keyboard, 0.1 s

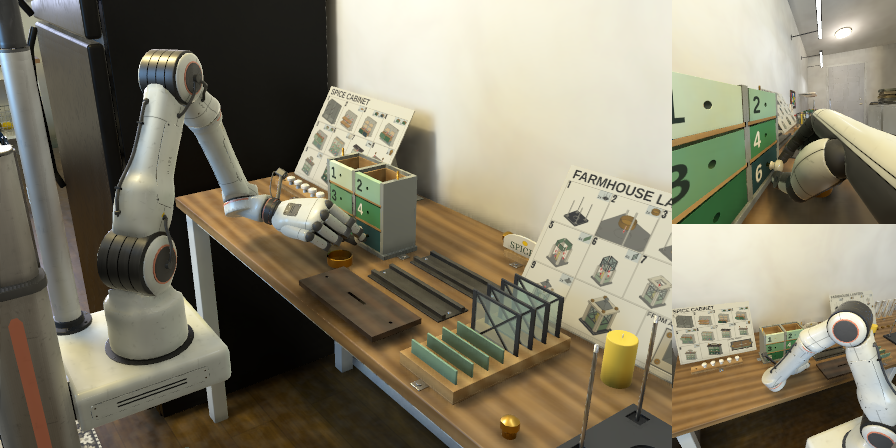R 31 653 1455, 79 60 8, 46 -50 -74, 6, tips 22 48 176, 22 86 178, 10 64 89, -14 61 80, -31 59 72. Base. Camera 694, -1 39 92, 100 2 0

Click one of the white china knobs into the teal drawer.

> d2 w2 x6
